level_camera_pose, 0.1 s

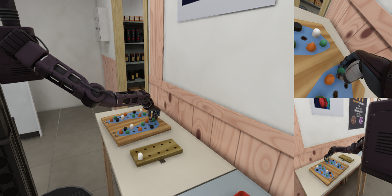R 27 456 900, 1 100 0, 63 -1 77, 11, tips 12 26 104, 20 48 105, 5 51 105, -9 36 47, -18 35 42. Camera 491, -1 33 94, 100 2 0
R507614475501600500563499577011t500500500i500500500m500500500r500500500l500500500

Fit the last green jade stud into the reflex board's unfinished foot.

R506618474500600499563500577000t503523491i498489495m500488495r500499500l501499501
